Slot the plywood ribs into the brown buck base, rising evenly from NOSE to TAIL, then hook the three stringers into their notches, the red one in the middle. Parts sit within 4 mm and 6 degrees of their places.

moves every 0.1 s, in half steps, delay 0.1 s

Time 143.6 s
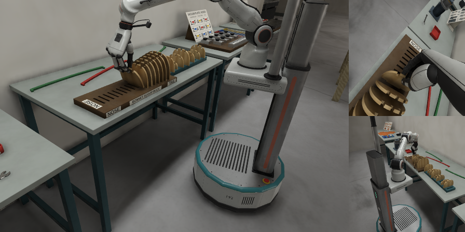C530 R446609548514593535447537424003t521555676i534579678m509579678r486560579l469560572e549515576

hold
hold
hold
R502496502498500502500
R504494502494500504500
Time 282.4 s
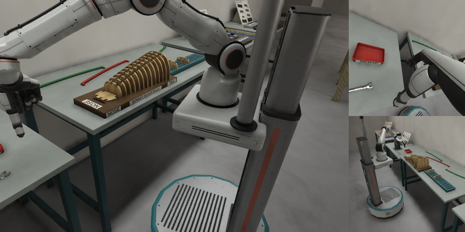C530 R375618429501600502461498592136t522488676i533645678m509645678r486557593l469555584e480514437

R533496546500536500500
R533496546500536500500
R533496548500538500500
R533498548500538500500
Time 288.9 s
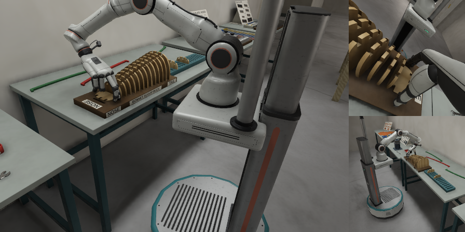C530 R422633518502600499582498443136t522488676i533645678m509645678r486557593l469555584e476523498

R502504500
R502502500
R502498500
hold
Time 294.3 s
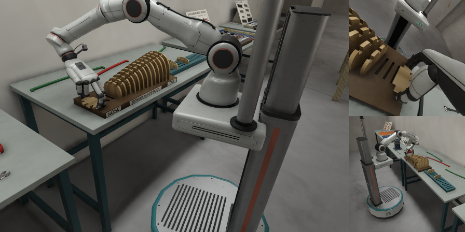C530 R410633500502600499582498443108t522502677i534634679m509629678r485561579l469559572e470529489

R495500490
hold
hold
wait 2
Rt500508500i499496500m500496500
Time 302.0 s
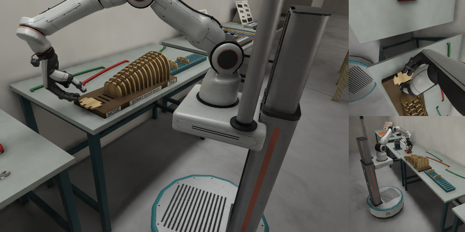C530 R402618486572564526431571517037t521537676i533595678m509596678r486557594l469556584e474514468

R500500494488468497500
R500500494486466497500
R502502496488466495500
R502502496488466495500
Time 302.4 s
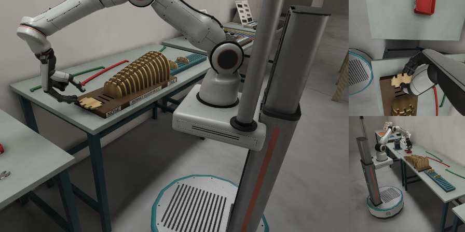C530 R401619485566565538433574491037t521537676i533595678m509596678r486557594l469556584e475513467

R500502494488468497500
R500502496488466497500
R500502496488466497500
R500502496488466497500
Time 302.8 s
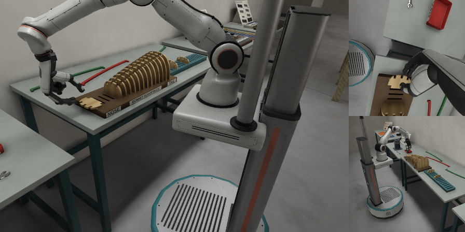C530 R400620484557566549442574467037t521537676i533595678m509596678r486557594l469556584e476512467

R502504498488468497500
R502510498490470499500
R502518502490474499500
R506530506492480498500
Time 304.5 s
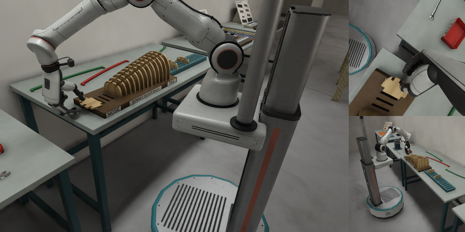C530 R400632486540571558459571442037t521537676i533595678m509596678r486557594l469556584e475513469

R513508511
R515512517
R517512519498502498500
R519510521
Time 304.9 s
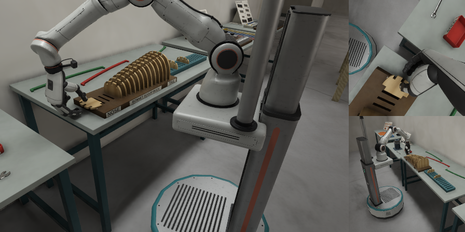C530 R402635489540571558459571442037t521537676i533595678m509596678r486557594l469556584e475513470

R519506523500500500500
R519500523
R515498519
R513500515
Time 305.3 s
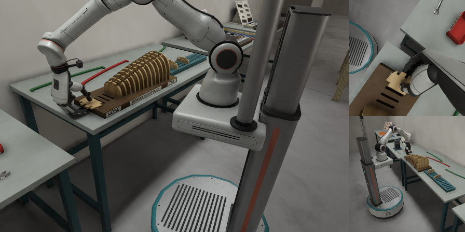C530 R406636494541571558459571442037t521537676i533595678m509595678r486557594l469556584e476511472

R509498512
R506498508
hold
R504498502
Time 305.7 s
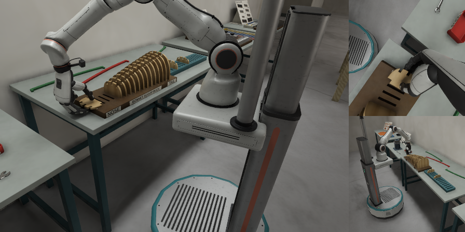C530 R407636496541571558460571442037t521537676i533595678m509595678r486557594l469556584e477510473

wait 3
R502496502502500500500m500501500
R500496500504500498500
R500494498504500496500
R500494498506500496500t500502500i500498500m500497500
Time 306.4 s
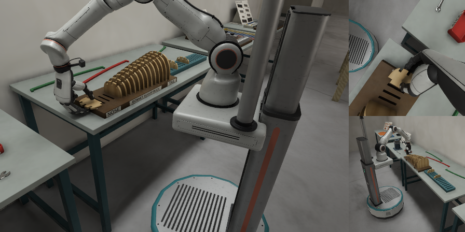C530 R407635496541570559460572443037t521537676i533595678m509596678r486557594l469556584e477511473

R500492498508500496500i500499500m500499500
R500490496508500496500t501506499i500497499m500497499r500500498l501500498
R500488496508500496500t501512498i499494499m500495498r500500496l501501496
R500488496510500493500t501514497i499493499m500493498r500500496
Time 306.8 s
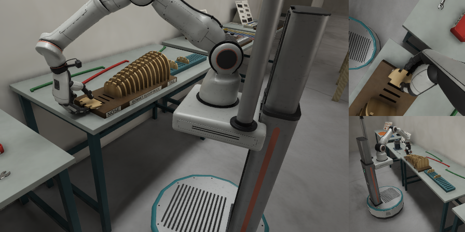C530 R407633495544565562463576447031t522541676i533593677m509594677r486557593l470556583e475513470

R500490496512500491500r500500496l501501496
R498490496512500493500t500502499i500498499m500497499r500500496l501501497
R500490498510500493500t499489503i501505501m500504502r500500503l500499502
R500490498508500494500r500498504l499500504
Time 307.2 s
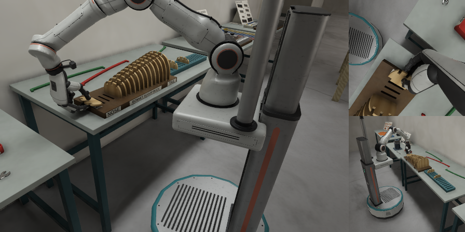C530 R406631494547558567466582453014t522552673i533587677m509588676r486557588l470557579e473516468

R500492498508500494500
R500492498506500496500r500500503l500500503
R500494498506500498500
R502494500506500498500
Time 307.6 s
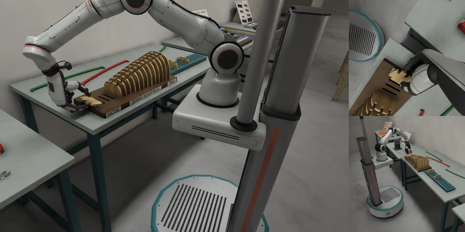C530 R406629494549552569470585457030t521541677i534592678m509593678r486556592l469557583e472518467

Rl501499501
hold
hold
Rt500505500i500496500m500495500
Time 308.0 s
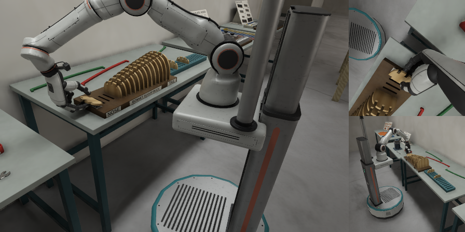C530 R406629494550550571471587459031t521541677i534592678m509593678r486557594l470555585e471519466

hold
Rt500505500i500495500m500494500
Rt500504500i500495500m500494500
Rt500504500i500495500m500494500
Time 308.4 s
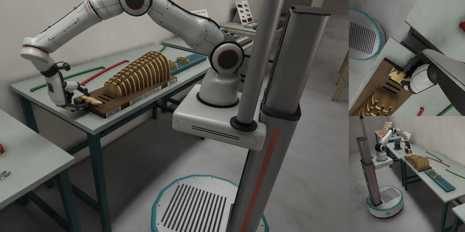C530 R406629494550550571471587459020t521546677i534588678m509587678r486557594l470555585e471519466

Rt500504500i500495500m500494499
Rt500504500i500495500m500494499
Rt500504500i500495500m500494500
Rt500504500i500495500m500495500
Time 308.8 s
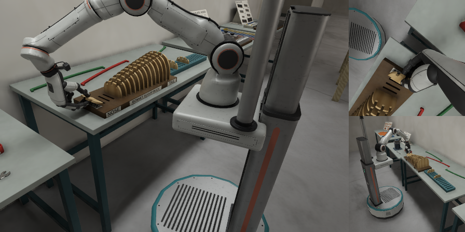C530 R406629494550550571471587459009t522551677i534581678m509580678r486557594l470555585e471519466

Rt500505500i500495500m500501500
Rt500500499
Rt500506498i499498499m500496498r499501499l500500499
Rt501511496i499496498m499491497r500500496l500500496
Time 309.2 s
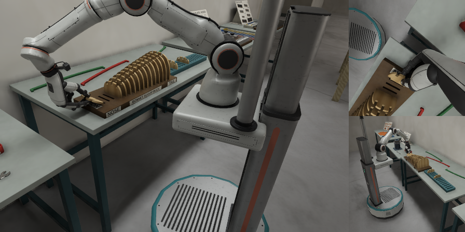C530 R406629494550550571471587459006t521552677i534578679m509580678r486557594l470555585e471519466

Rt501512497i499496498m500493498l501500496
Ri499495498r500500496l501501496
Rt501511497r500500496l501501496
Rr500500496
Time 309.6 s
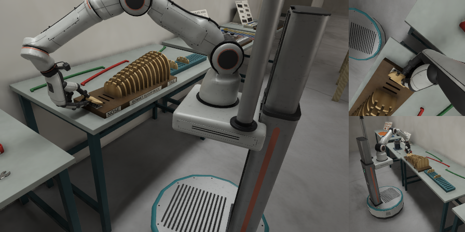C530 R406629494550550571471587459003t521553677i534578678m509577678r486557589l470556580e471519466

Rr500501496l500501497
Rt501512496i499494498m499494497r500501496l500501497
Rr499501496l500501497
Rr499501496l500501497
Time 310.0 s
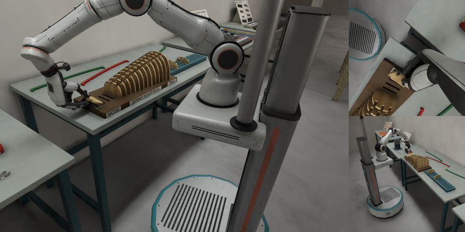C530 R406629494550550571471587459003t521553676i534578678m509577678r487557584l470557576e471519466

Rl500501497
Rt502513496r500502498
R502498502498500500500r500502498l500501498
R504496502496500502500i498493497m499493497
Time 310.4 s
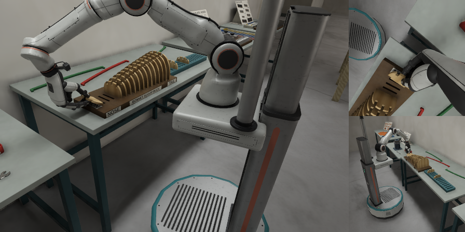C530 R406629494550550571471586459003t522553676i534578678m509577678r486559580l469559573e471519466

R504492504494500504500t502514496r499502499
R506490506492500506500
R508490508490500507500
R506486508486500509500t502514495
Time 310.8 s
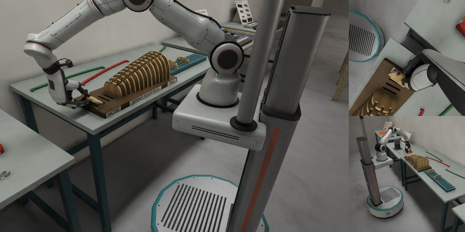C530 R406628494548555568468584455003t522554677i533578678m508577678r485561580l469559572e473516467

R506484508485500511500
R509484510483502513500
R511482511481502513500
R513480515479500515500
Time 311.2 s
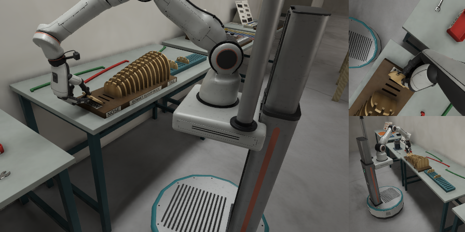C530 R407626496543566561462575446003t522554676i533578678m508577678r485561580l469559572e478509471

R513480515477500515500
R513478517477500517500
R513478517477500517500
R515482517479502515500
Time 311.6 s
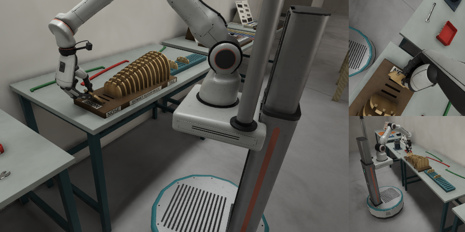C530 R409622498534580549454559434003t522554676i533578678m508577678r485561580l469559572e486500476

R515484517481502513500
R515484517483500511500
R521486525486500509500
R532490536492500506500
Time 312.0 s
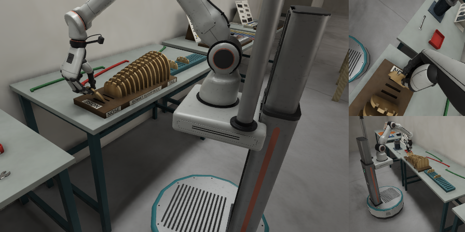C530 R411619501526589537449545427003t522554676i533578678m508577678r485561580l469559572e493494481

R536490544498500506500
R534490542
R530492534502500502500
R526494531502498502500
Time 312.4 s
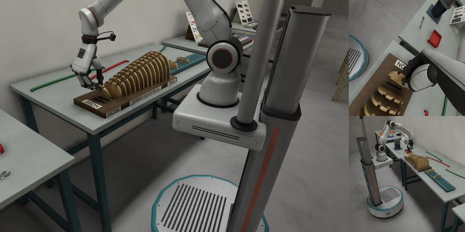C530 R418618510522591535447541426003t522554676i533578678m508577678r485561580l469559572e499490484

R519498523
R513504515
R508506508
R504502502502500500500
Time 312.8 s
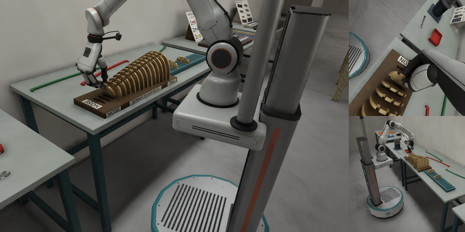C530 R421618515521591536447541426003t522554676i533578678m508577678r485561580l469559572e502489486

hold
R502498500t501514496
hold
hold
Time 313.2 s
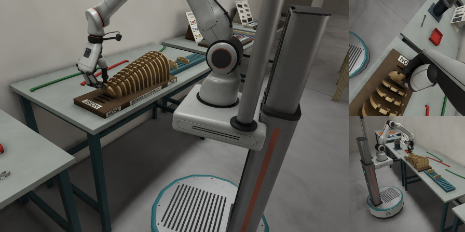C530 R421618515521591537447542426003t521554676i533578678m508577678r485561580l469559572e502489486

hold
R504500500500496502500
R506506498502490504500
R506508498502488504500
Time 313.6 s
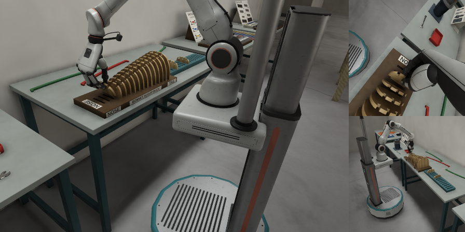C530 R422619515519591537448542425003t521554676i533578678m508577678r485561580l469559572e502489486

R504506498502492502500
R502506500
R502506500
R502506500
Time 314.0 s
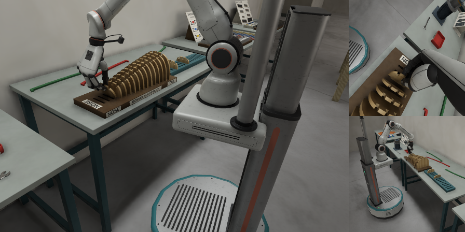C530 R422621515516590540452542423003t521554676i533578678m508577678r485561580l469559572e502489486

R502506500
R504506500
R504504500m500492496
R502498500
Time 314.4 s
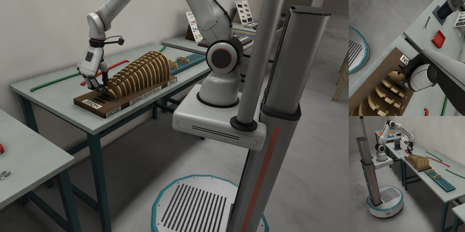C530 R422622515516591539451542423003t521554676i533578678m508577678r485561580l469559572e501489486

hold
R502498502
hold
hold
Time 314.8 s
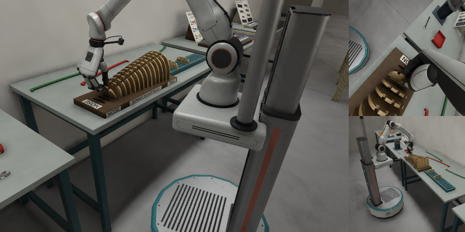C530 R422622515516591539452542423003t521554676i533578678m509577678r485561580l469559572e501489486

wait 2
R504498502496500504500
R504496502490500507500
R506496504485500511500
R508496506481500515500
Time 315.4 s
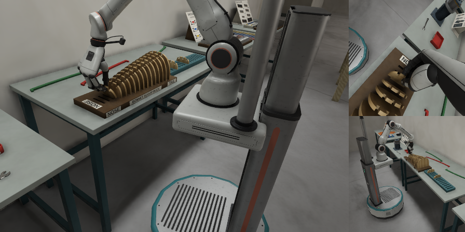C530 R422622515514592536451538422003t521554676i533578678m509577678r485561580l469559572e502489487

R510496507481500515500
R513498509483500513500
R515500509485500511500
R515500509484500509500
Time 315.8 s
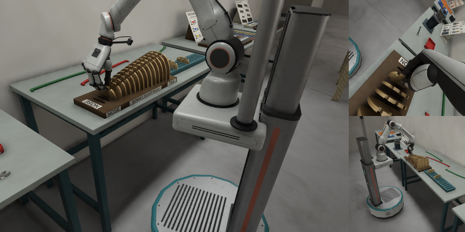C530 R423622515504597523448522418003t521554676i533578678m509577678r485561580l469559572e505488491

R512502507484500505500
R511506509486498503500
R509508510486498501500
R507508510486498499500
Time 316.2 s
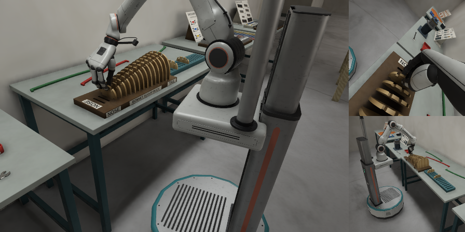C530 R425622517498599513448510415002t521554676i533578678m509577678r485561580l469559572e506490495

R505510510490498497500
R502510508492500496500
R500506504496500498500
R502508502500500498500
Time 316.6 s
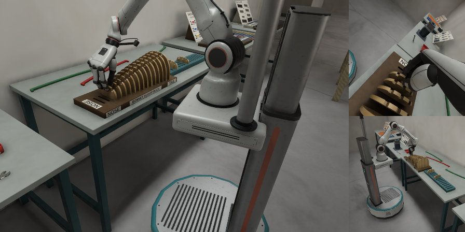C530 R425624519499600505449504414002t521553677i533578678m509576678r485561580l469559572e503493500

hold
hold
R502498500500500500500
hold
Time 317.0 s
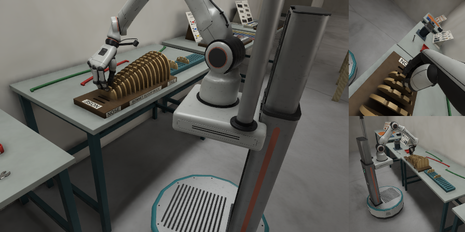C530 R424624520500600504449504414002t521553677i533578677m509576678r485561580l469559572e503494500

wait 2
Rt501511497i499495499m499494498
Rt500504499i500498500m500498499
Rt500499500i500501500m500501500
Rt500499500
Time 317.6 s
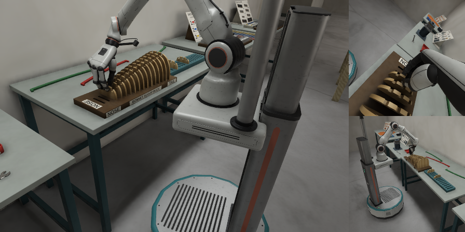C530 R424624520500600504448504414003t521553677i533578678m509577678r485561580l469559572e503494500

Rt500498500i500502500m500502500
Rt500498500i500503500m500503500
Rr501500500l499500500
Rt500498500
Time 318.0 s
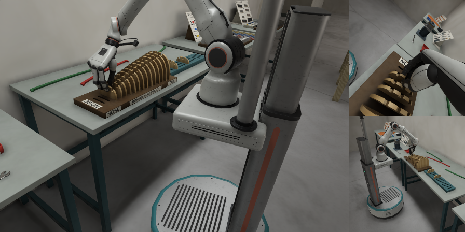C530 R425624520500600504449504414008t521551677i534580678m509579678r485561580l469559572e503494500

hold
Rt501497500
hold
R502500500r499500500l501500500
R502500498
R504494498
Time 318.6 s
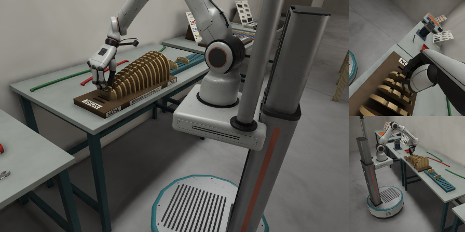C530 R424624519500600505449504414010t521550676i534582678m509581678r486561580l468559572e503494500

R502482498500500500500t500495500i500502500m500504500r500499501l501499501
R502460500t500494500i500504500m500506500r500499502l500500504
R502438500t500495500r500497509l501499505
R502422500t500500501r500498506l502497509
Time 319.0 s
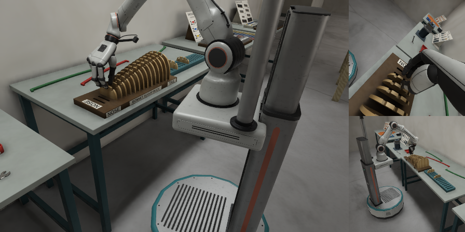C530 R425618519500600505449504414019t521545676i533584678m509585678r486560581l468559574e504492499

R500412500t500502500i500501500r500499504l502497507
R500410498t500503500r500500503l500500504
R500414498l500500503
R502428500r500500503
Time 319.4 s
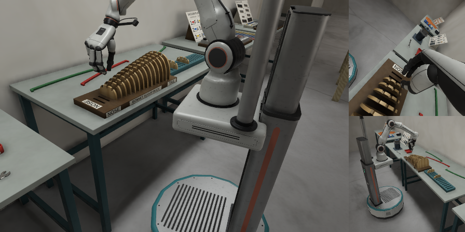C530 R425599519499600505449504414019t521546677i534586678m509586678r486558589l469557582e511486494

R502442500r500500503
R502468500500500498500r500500503l501499501
R500488500r500500503
hold
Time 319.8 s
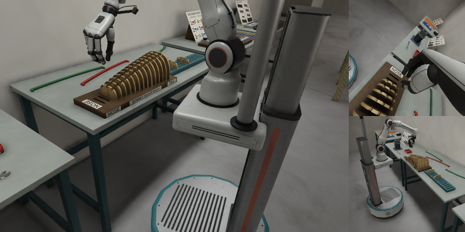C530 R425589519500600505449504414019t521546677i534586678m509586678r486557592l470556584e515483491

R502500500
hold
hold
B500498500
B499491500
